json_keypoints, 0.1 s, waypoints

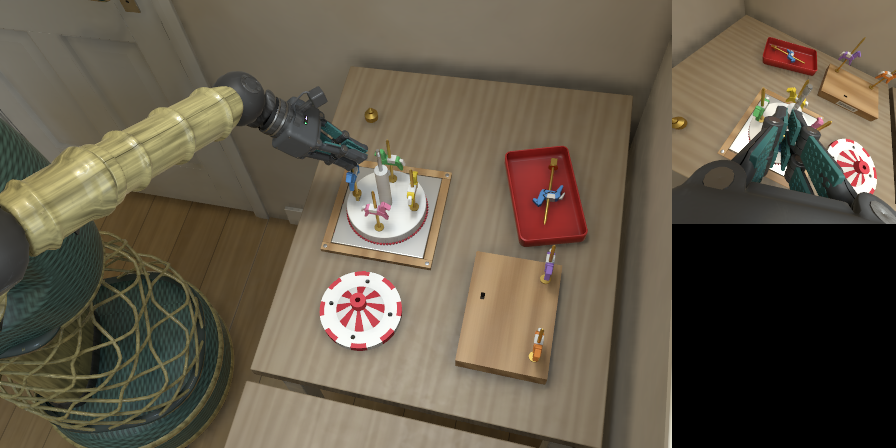R 777 -61 179, 69 -13 -71, -18 -98 0, 5. Camera 817 -785 1177, -7 51 -86, 98 -11 -15
{"arm": {"points": [693.9, -45.6, 264.4, 779.2, -48.8, 179.2, 774.8, -73.1, 179.3]}}

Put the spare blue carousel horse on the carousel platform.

{"arm": {"points": [694.1, -46.7, 254.4, 779.0, -51.5, 169.1, 775.7, -71.2, 169.2]}}
